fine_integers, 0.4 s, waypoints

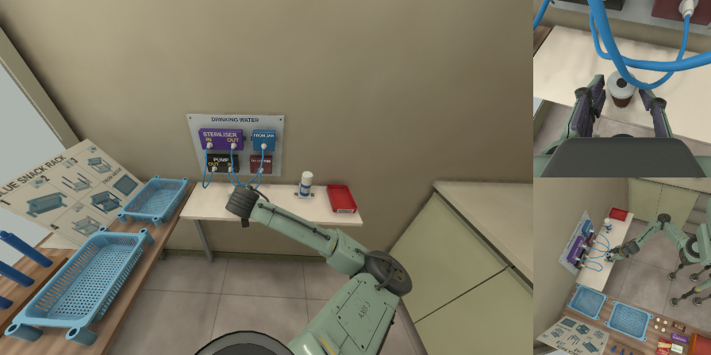R 752 -72 66, 73 -7 -68, -9 -100 0, 56. Base. Head -16 38. Camera 239 -24 569, 76 -22 -61, -28 -96 0
75197,-7242,6630,28434,-1247,12387,5591,0,0,0,-2793,6624

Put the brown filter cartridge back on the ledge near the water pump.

68802,-7403,10300,28775,-1492,11343,5593,9,-3,-1,-2787,6625
